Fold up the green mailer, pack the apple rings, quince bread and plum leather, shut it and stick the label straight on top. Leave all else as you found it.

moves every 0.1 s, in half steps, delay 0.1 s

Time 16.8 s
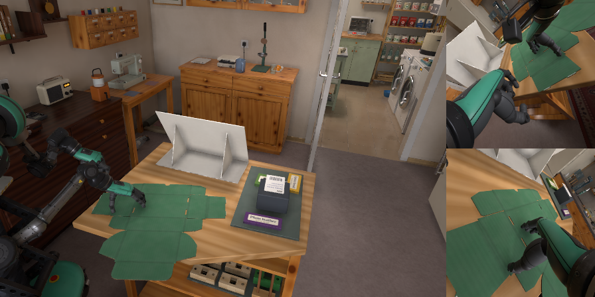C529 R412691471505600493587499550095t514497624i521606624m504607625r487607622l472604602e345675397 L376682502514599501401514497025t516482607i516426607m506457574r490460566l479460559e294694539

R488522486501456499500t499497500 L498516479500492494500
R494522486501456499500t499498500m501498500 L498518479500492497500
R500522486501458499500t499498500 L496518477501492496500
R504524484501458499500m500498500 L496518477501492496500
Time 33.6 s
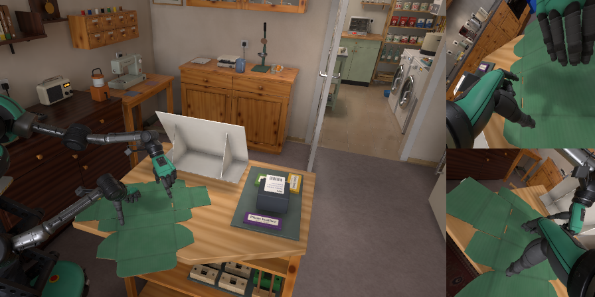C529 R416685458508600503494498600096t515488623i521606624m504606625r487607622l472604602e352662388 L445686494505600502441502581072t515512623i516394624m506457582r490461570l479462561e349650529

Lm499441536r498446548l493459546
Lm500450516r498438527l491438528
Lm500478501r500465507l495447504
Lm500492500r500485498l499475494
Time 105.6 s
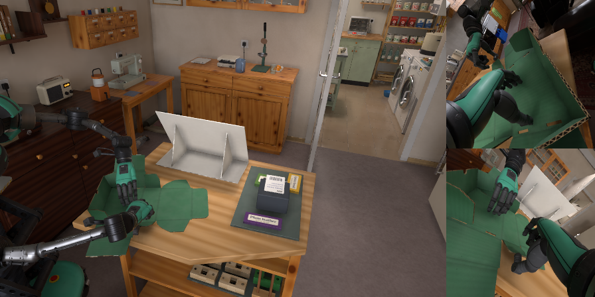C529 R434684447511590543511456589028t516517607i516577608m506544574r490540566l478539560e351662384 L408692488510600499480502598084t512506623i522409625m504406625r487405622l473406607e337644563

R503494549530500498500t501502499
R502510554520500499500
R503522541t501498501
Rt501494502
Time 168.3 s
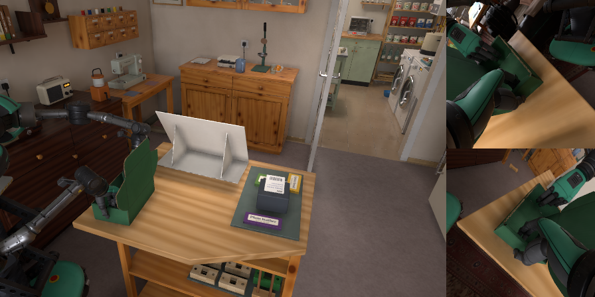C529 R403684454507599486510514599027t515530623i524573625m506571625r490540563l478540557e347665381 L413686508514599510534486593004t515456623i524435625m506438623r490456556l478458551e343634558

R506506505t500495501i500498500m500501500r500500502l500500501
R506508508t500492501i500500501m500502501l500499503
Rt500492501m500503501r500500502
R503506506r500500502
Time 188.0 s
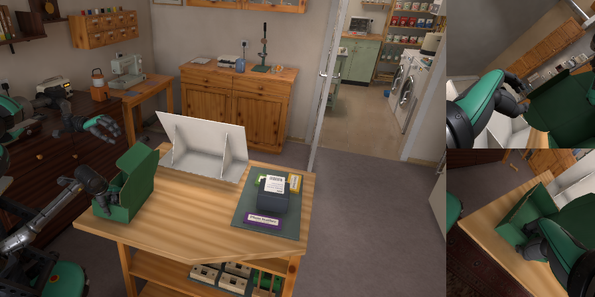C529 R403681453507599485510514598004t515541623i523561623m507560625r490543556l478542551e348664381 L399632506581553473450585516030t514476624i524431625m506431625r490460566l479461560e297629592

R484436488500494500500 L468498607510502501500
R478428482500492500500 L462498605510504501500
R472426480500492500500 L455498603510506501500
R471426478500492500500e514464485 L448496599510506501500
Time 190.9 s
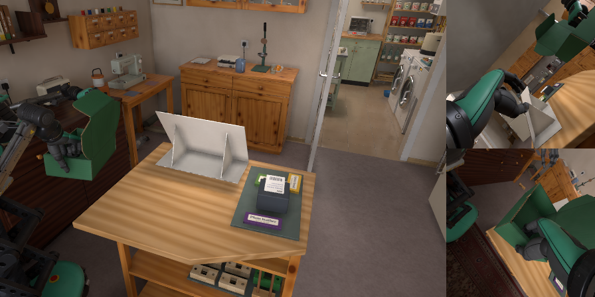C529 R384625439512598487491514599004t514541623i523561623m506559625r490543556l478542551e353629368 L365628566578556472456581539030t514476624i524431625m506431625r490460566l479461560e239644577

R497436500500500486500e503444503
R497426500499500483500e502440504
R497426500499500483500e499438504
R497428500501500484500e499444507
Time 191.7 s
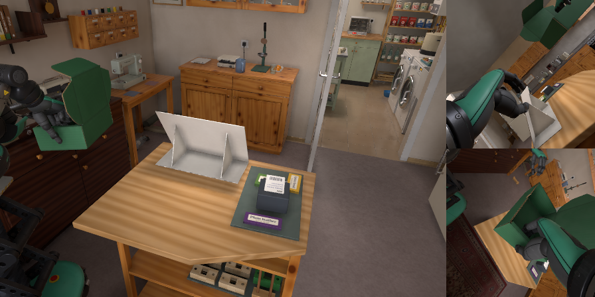C529 R384601440529595486494516599004t515541623i523560623m506559625r490543556l478542551e353612370 L364628566578556472456581539030t514476624i524431625m506431625r490460566l479461560e239644577

R500500500
R500502500500500500500
hold
B500501499
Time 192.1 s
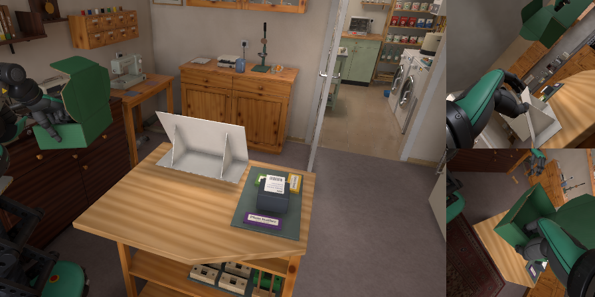C529 R384600440530594487494516599004t515541623i523560623m507559625r490543556l478542551e353612370 L365628566578556472456581539030t514476624i524431625m506431625r490460566l479461560e239643577

B501505497
B501511493
B502518488
B503524483
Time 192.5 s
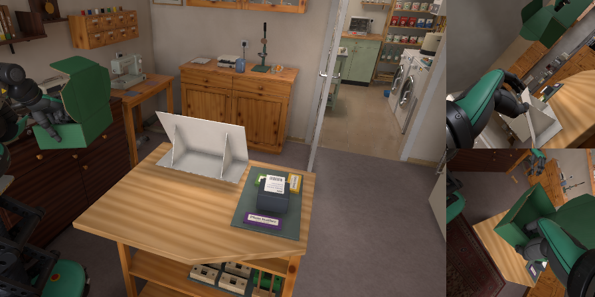C529 R384601440530594486495516599004t515541623i523560623m507559625r490543556l478542551e352612371 L366628567578556471456581540030t514476624i524431625m506431625r490460566l479461560e240643580

B505530479
B505536475
B506541471
B507545467
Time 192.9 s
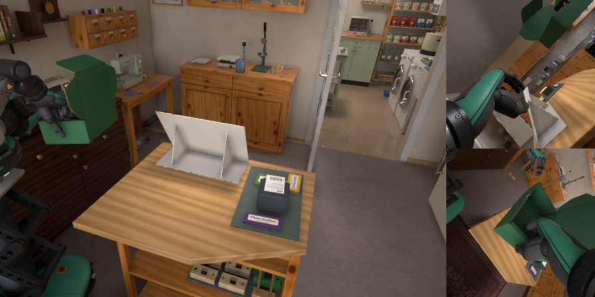C529 R384601450529594484502516599004t515541623i523560623m507559625r490543556l478542551e347612379 L374629577575556466458581542030t514476624i524431625m506431625r490460566l479461560e247643593

L485488475 B507550464
B507554461
B509558459
B510561458
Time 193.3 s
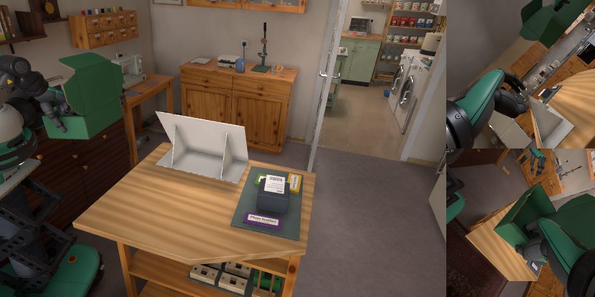C529 R381600456528594482512516598004t515541623i523560623m507559625r490543556l478542551e337612390 L384628583572556459464581547030t514476624i524431625m506431625r490460566l479461560e259643615

B511565456
B511567454
B511567453
B510566453
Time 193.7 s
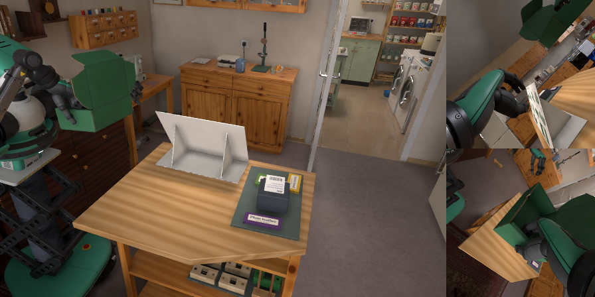C529 R382600473524594477526516595004t515541623i523560623m507559625r490543556l478542551e327612414 L404629598565556448471581551030t514476624i524431625m506431625r490460566l479461560e286643649

B510566453
B509566454
B511565455
B512563456
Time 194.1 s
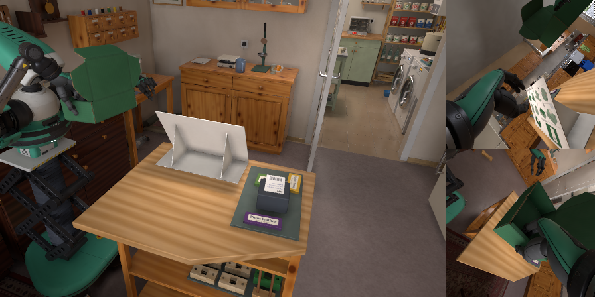C529 R380599485523594474537516591004t515541623i523560623m507559625r490543556l478542551e323612430 L417627607559555441478581554030t514476624i524431625m506431625r490460566l479461560e308641668

B511560458
B509557460
B507552463
B507547465
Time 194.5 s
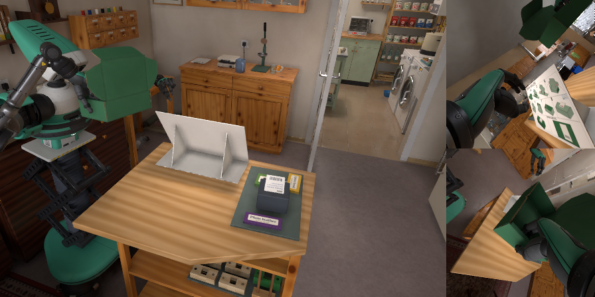C529 R387601495519594473548516587004t515541623i523560623m507559625r490543556l478542551e322613450 L437628612551556435484581557030t514476624i524431625m506431625r490460566l479461560e336641688

B506542469
B505539473
B504534478
B503528481
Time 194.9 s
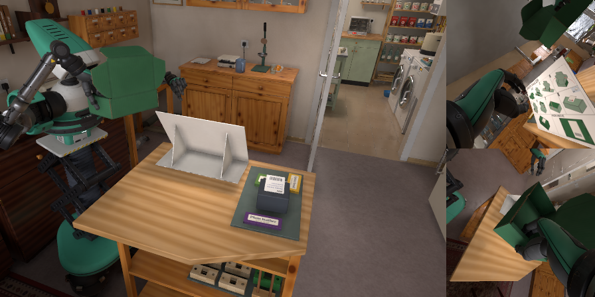C529 R390600504516594471555516582004t515541623i523560623m507559625r490543556l478542551e323611465 L450629616545556430488581557030t514476624i524431625m506431625r490460566l479461560e355643699

Rt504524489m499489495 B503521485
B502514490
B501508495
B500504497
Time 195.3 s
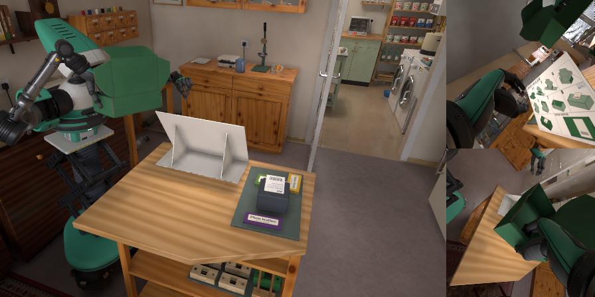C529 R392601506515594470558516580004t515540623i523560623m507559625r490543556l478542551e323611472 L456629616542556429490581558030t514476624i524431625m506431625r490460566l479461560e366643705

B499505496
B497509493
B495514488
B493519484
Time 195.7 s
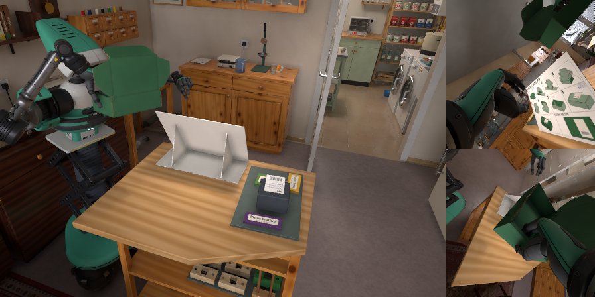C529 R390601507515594470559516579004t515540623i523560623m507559625r490543556l478542551e323611475 L457628616541556428491581558030t514476624i524431625m506431625r490460566l479461560e368643707

B491523480
B490528476
B489532472
B487537469
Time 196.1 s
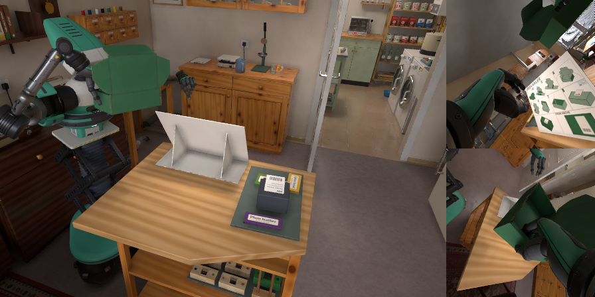C529 R387601514513594469564516575004t515540623i523560623m507559625r490543556l478542551e318611484 L460628619537556426495581559030t514476624i524431625m506431625r490460566l479461560e376643714

B486540467
B485544464
B485546461
B484549459
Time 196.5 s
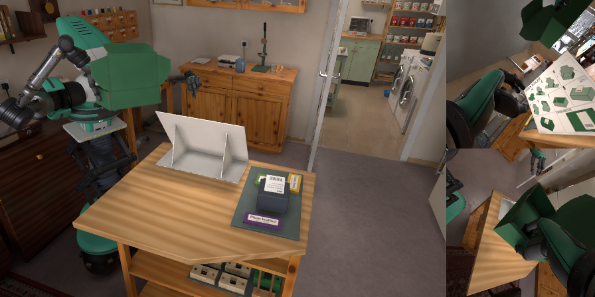C529 R384601526510594468571516569004t515540623i523560623m507559625r490543556l478542551e312611501 L467628623529556423501581559030t514476624i524431625m506431625r490460566l479461560e392643724

B484550458
B483551457
B483552456
B482553456
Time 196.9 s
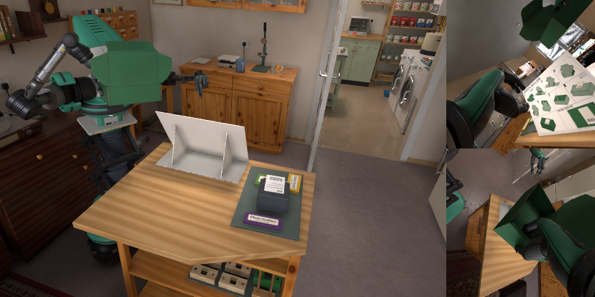C529 R381601541505594467580516558004t515540623i523560623m507559625r490543556l478542551e306611530 L476628626519556419509581558030t514476624i524431625m506431625r490460566l479461560e418643738

B483552456
B483551457
B484550458
B484548459
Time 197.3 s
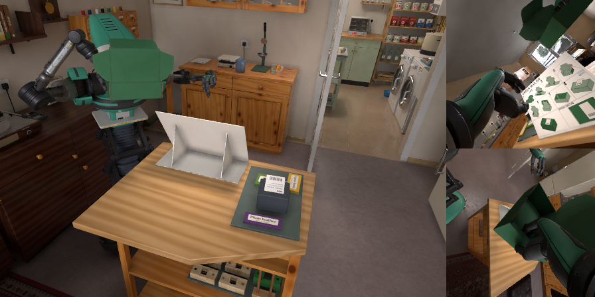C529 R380601554502594467586516549004t515540623i523560623m507559625r490543556l478542551e304611548 L484629628510556418515581557030t514476624i524431625m506431625r490460566l479461560e436643745

B485546461
B485543464
B486540467
B488536470
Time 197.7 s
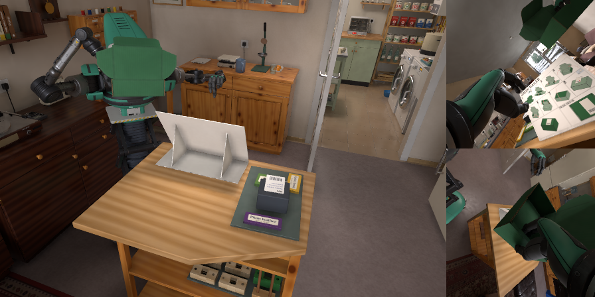C529 R381601567498594467590516540004t515540623i523560623m507559625r490543556l478542551e305611570 L492629629501556417521581555030t514476624i524431625m506431625r490460566l479461560e457643751

B489533473
B490528476
B492523480
B494518484
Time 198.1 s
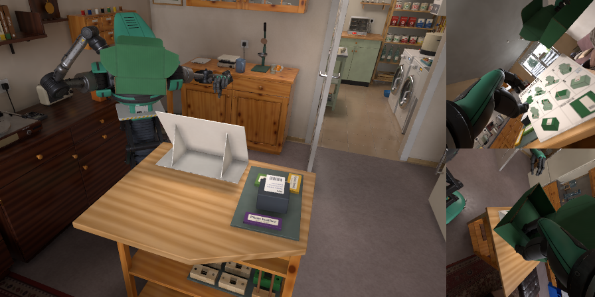C529 R382601576495594467593516533004t515540623i523560623m507559625r490543556l478542551e306611585 L498629629494556417525581553030t514476624i524431625m506431625r490460566l479461560e473643753

Ri498487494m498489494 B495514488
B496509492
hold
Rt504526489i499485494 B499504497
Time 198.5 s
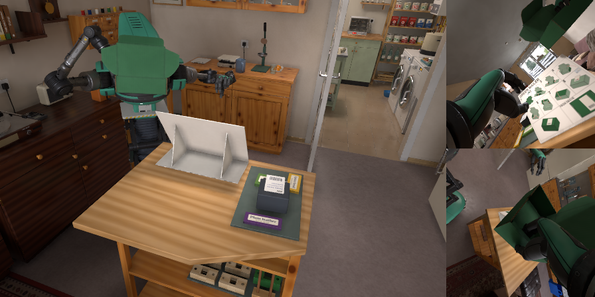C529 R383601579494594467594516530004t515541623i522560623m505558624r490543556l478542551e308611592 L500629629492556418527581552030t514476624i524431625m506431625r490460566l479461560e480643754

B498510494
B497518489
B496525484
B495532479
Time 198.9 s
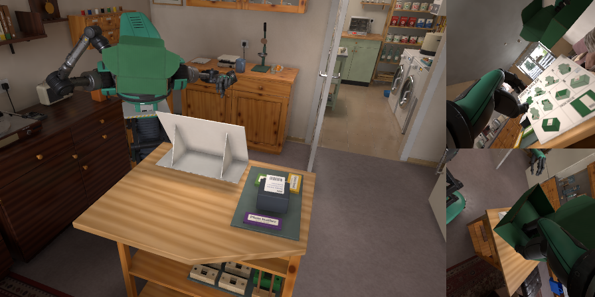C529 R383601581494594468595516528004t515541624i524560623m505559624r490543556l478542551e309611595 L502628629490556418528581552030t514476624i524431625m506431625r490460566l479461560e485643754

B493538475
B493543472
B492548469
B492551467
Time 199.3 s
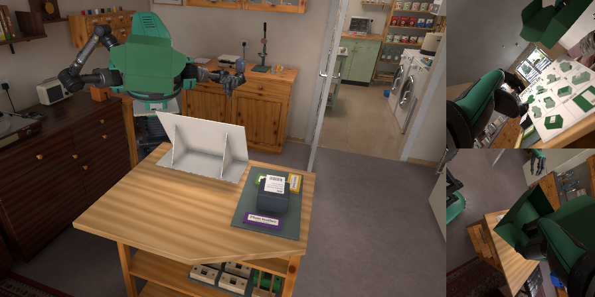C529 R390601590491594468597516521004t515541624i524560623m505559624r490543556l478542551e316611608 L511628628484556419532581550030t514476624i524431625m506431625r490460566l479461560e502643754

B491553465
B492554465
Rt503525488 B492554465
B492553466
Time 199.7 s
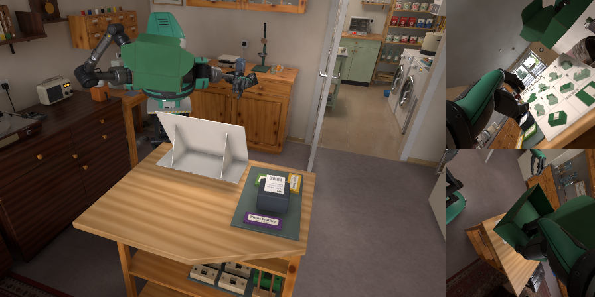C529 R400601600488594469598516511004t515541624i524560623m505559624r490543556l478542551e327611625 L524628626476556421536581546030t514476624i524431625m506431625r490460566l479461560e526643753

B492550467
B492546470
B493542473
B494537476
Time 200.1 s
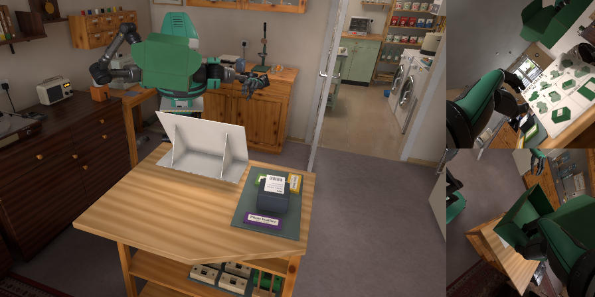C529 R409601608485594470599516502004t515541624i524560623m505559624r490543556l478542551e339611640 L536629623469556423540581543030t514476624i524431625m506431625r490460566l479461560e550643749

B495530480
B496523485
B497516490
B498508495
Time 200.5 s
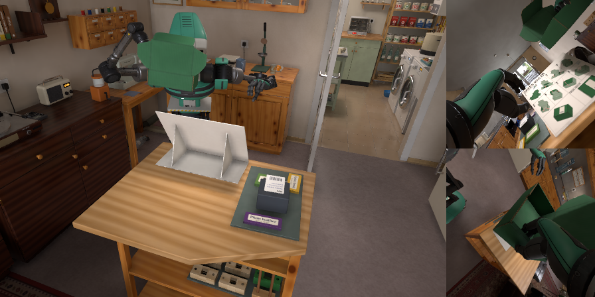C529 R415601612484594471599516497004t515541624i524560623m505559624r490543556l478542551e348611649 L542629621465556425543581540030t514476624i524431625m506431625r490460566l479461560e564643745

hold
hold
hold
hold
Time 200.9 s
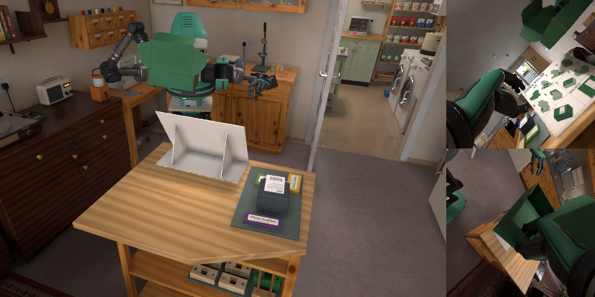C529 R415601613484594471599516496004t515541624i524560623m505559624r490543556l478542551e349611650 L542628620465556425543581540030t514476624i524431625m506431625r490460566l479461560e567643744

Rt502525488i497484493m501489495
hold
hold
hold
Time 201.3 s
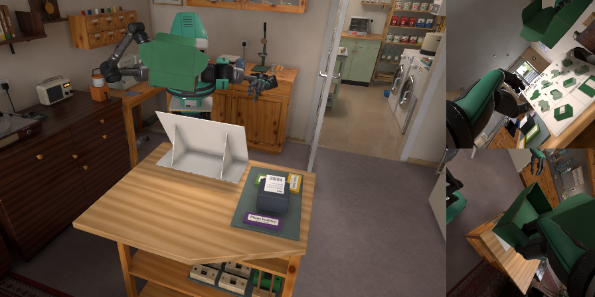C529 R415601613484594471599516496004t515541624i525559623m506559625r490543556l478542551e349611650 L543629620465556425543581540030t514476624i524431625m506431625r490460566l479461560e567643745

hold
hold
hold
B500503499
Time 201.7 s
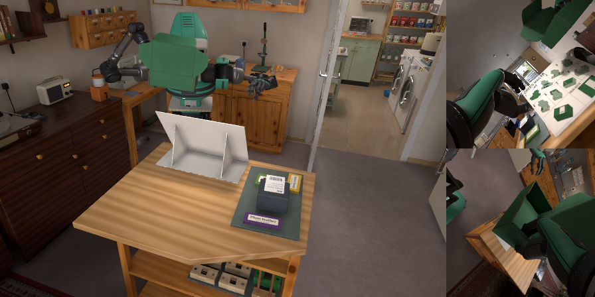C529 R415601613484594471599516496004t515541624i525559623m506559625r490543556l478542551e349611650 L543629620465556425543581540030t514476624i524431625m506431625r490460566l479461560e567643745

B501507497
B501513494
B501517492
B501522490
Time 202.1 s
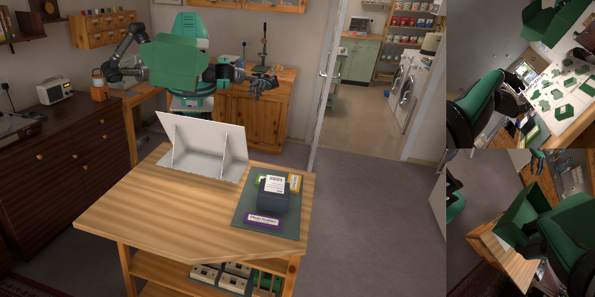C529 R417601613484594471599516495004t515541624i525559623m506559625r490543556l478542551e351611651 L544628619464556426544581540030t514476624i524431625m506431625r490460566l479461560e569643743

B502526489
B503531487
B503535485
B503539482
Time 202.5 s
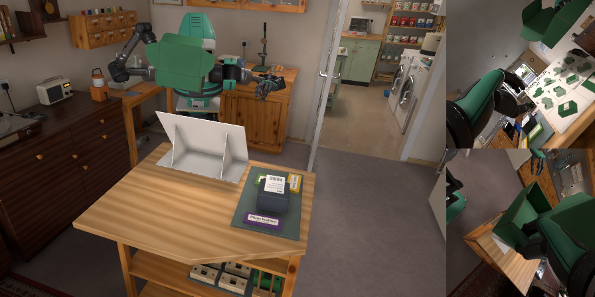C529 R425601614483594472598516492004t515541624i525559623m506559625r490543556l478542551e360611654 L552628615461556427545581538030t514476624i524431625m506431625r490460566l479461560e580643739

B504543481
B505547479
B505551478
Rt503526488m499488494 B505554476
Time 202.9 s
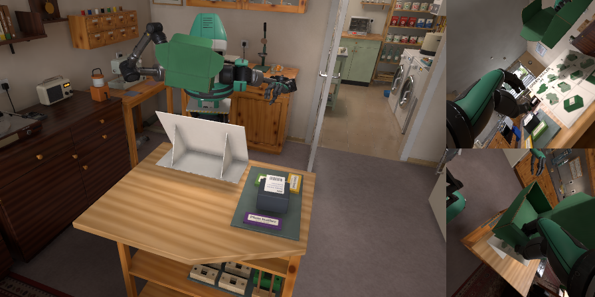C529 R437601614481594473598516486004t515541624i525559623m506559625r490543556l478542551e374611657 L565628608457556429547581536030t514476624i524431625m506431625r490460566l479461560e599643730

B505556475
B505559474
B505561474
B506563473
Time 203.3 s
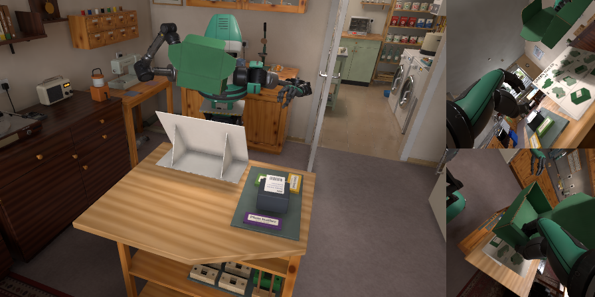C529 R455601613479594474596516479004t515541624i525559623m506559625r490543556l478542551e398611661 L582628597452556433550581532030t514476624i524431625m506431625r490460566l479461560e628643714

B506564471
B507566470
B507567471
B507568471
